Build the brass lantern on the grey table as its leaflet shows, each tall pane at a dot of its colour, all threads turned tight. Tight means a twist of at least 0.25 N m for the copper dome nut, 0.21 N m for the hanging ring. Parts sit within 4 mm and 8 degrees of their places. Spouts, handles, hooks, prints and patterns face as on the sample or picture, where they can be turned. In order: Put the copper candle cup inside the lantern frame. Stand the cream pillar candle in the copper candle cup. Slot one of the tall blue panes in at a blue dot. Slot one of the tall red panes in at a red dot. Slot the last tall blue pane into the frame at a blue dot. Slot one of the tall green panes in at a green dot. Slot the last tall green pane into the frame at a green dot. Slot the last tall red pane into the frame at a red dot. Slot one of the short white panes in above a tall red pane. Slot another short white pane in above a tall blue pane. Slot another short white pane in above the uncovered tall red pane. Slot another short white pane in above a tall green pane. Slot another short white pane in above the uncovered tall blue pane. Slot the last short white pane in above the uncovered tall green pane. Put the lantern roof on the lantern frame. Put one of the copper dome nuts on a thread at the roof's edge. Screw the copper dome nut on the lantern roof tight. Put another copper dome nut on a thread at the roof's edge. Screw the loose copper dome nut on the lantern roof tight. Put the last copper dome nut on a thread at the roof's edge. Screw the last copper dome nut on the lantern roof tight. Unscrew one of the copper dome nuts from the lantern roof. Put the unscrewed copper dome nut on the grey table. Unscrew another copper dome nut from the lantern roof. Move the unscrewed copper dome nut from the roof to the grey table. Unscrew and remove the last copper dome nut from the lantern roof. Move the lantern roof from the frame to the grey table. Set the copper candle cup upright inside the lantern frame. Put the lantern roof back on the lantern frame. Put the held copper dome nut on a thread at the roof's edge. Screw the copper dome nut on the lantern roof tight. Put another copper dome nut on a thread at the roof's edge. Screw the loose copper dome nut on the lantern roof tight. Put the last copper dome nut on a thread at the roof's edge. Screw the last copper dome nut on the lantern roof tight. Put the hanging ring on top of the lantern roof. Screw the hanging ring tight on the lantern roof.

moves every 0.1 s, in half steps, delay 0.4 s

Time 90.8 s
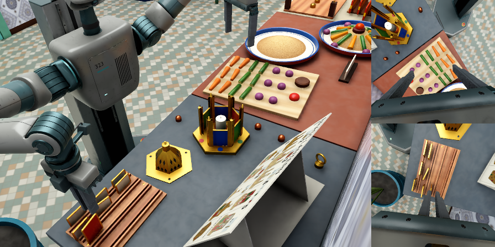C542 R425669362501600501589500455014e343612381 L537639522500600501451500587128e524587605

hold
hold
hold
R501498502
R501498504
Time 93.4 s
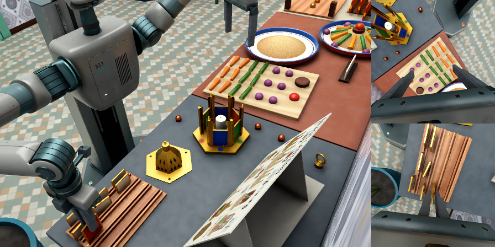C542 R422683360500600500590500456012e339620379 L537639522500600501451500587128e524587604

R500478500
R501454502e509478504
R504418505e515460508
R510392514e522446512
R529386536500494500500
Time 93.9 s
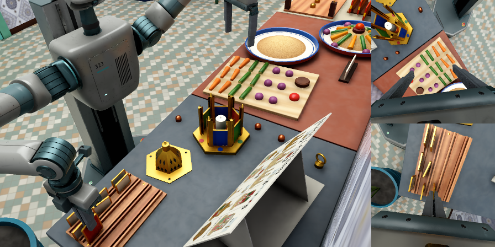C542 R422683360500600500590500456003e339620379 L537639522500600501451500587128e524587604

R550398561501486502500
R571420582501476502500
R583442595501470502500
R589458602502468499500e582452510
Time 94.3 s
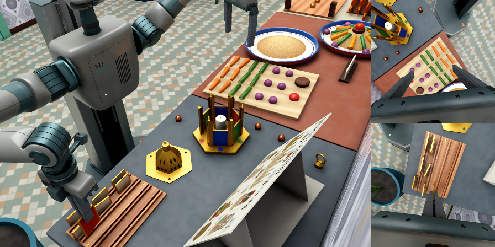C542 R423671360500600500590500456003e340615380 L537639522500600501451500587128e524587604

R592468607502468499500e587454513
R592472607501470498500e590456516
R592474607500470500500e595460519
R592476607502470499500e598460524
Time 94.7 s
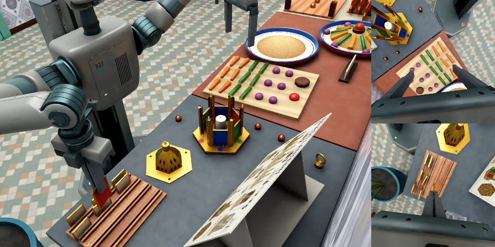C542 R435658373499600499595501468003e350606382 L537639522500600501451500587128e524587604

R592476607502470499500
R592476607502470499500
R592474605499470498500
R592474605499468498500e608470542
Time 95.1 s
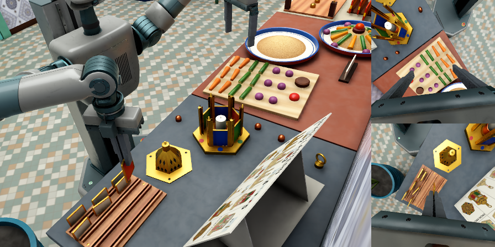C542 R450653390499600499599501485003e364598384 L537639522500600501451500587128e524587604

R592474605501468498500e607472549
R592476605502470499500e608474553
R592476605502470499500e609482556
R592476605500470500500e611484562
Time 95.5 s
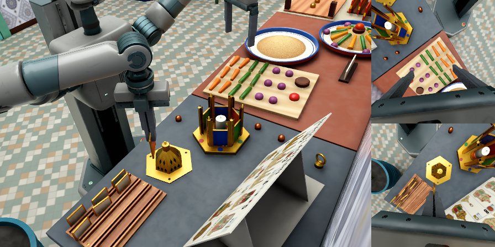C542 R466649408499600500600501502003e382592389 L537639522500600501451500587128e524587604

R592476605499468498500e608490567
R589480604499468498500e606496568
R583490597501468498500e600502565
R565506577502476499500
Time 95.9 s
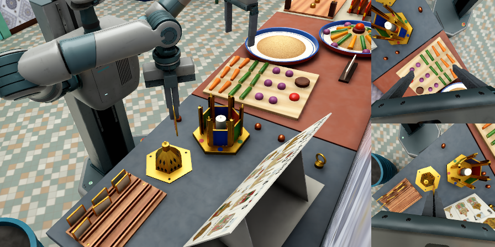C542 R484645427499600500598501522003e404586401 L537639522500600501451500587128e524587605

R544518554
R522516527
R507508510
R499502502
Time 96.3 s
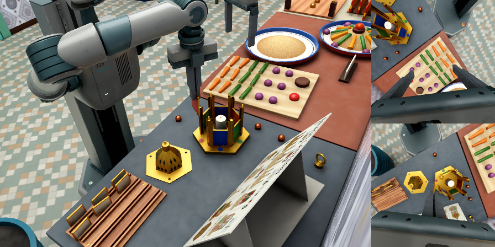C542 R497643442499600500593501537003e417585409 L537639522500600500451500587128e524587605

hold
hold
hold
hold
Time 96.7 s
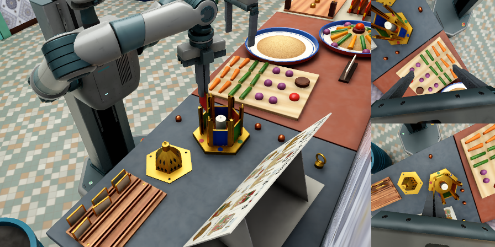C542 R501646447499600500591501541003e424587414 L537639522500600500451500587128e524587604

hold
R495498497
hold
hold
R496498499
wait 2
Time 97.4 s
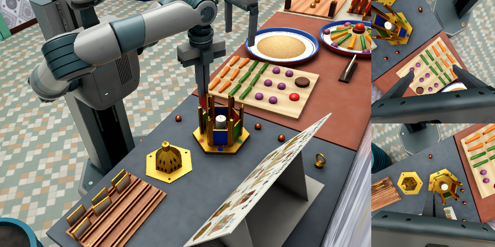C542 R501646447499600500591501541003e424587414 L537639522500600500451500587128e524587605

R496512501499500498500
R498524501499498496500
R498536501
R498536501
R496538501
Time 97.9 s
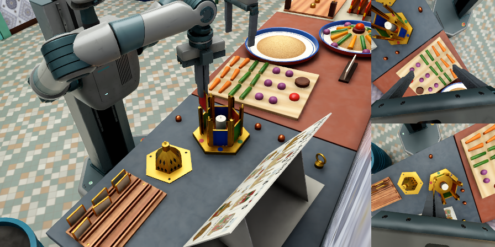C542 R501646447499600500591501541003e423587413 L537640522500600500451500587128e524587604

R498544499
R498564499e509526487
R498584499
R496600501
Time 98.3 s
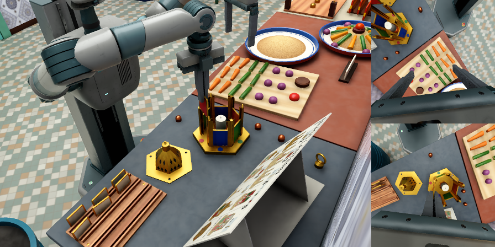C542 R501651447500600500591500541003e423589412 L537640522500600500451500587128e524587604

R496602501
R496590501
R498572499
R498550501
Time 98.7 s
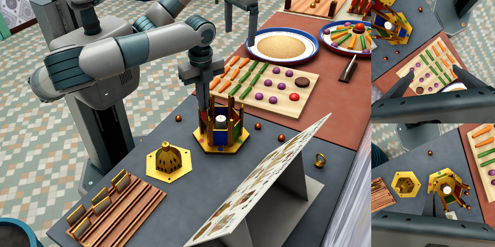C542 R501663447501600500591500541003e424592409 L537640522500600500451500587128e524587604

R498534501e510514497
R496520501
hold
hold
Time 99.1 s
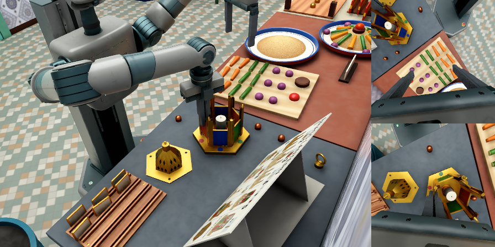C542 R501677447501600500591500541003e426600406 L537639522500600500451500587128e524587604

R498498499
hold
hold
hold
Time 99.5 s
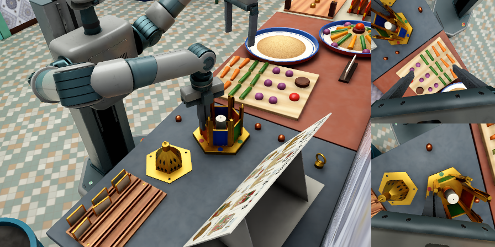C542 R501681447501600500591499541003e427601405 L537639522500600500451500587128e524587605

R498498501500500500511
hold
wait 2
R496496499
R496478499
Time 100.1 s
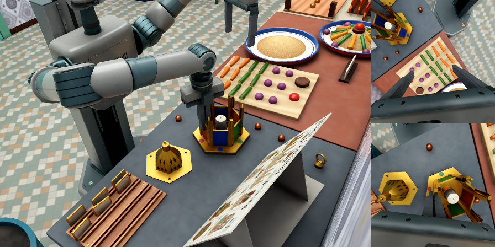C542 R501681447501600500591500541014e427601405 L537640522500600500451500587128e524587605

R498452499
R498414501
R498384501
R493364498e481444528
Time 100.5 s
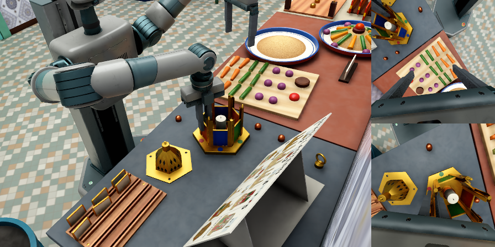C542 R501681447500600500591500541014e427601405 L537640522500600500451500587128e524587605

R487360491500502500500e477442527
R467378472500510500500e460448511
R447404451500520500500e443460489
R423452426500530500500e421478462
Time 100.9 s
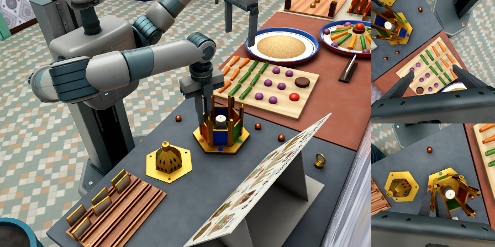C542 R501670447501600500591500541014e425597407 L537640522500600500451500587128e524587605

R409492412500538500500e405494444
R398522404500542500500e398508433
R394534405500542500500e394516432
R393540408500540500500e391522437
